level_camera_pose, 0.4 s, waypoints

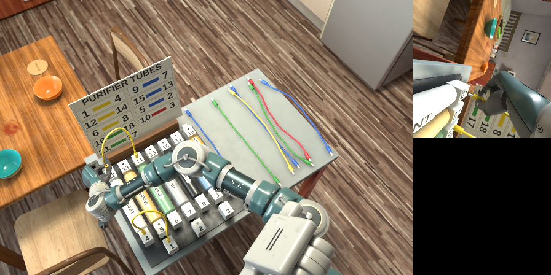R -357 1194 571, 31 48 82, -95 9 30, 1, tips 17 36 124, 16 58 125, 7 45 63, -10 43 56, -22 42 51. Base. Camera 2092, 0 87 50, 100 1 0
R411799393531548582405509530001t500500500i500500500m500500500r500500500l500500500 B500500500

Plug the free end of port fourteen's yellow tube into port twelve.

R411799393532550580405513530000t499510497i501490496r500499500
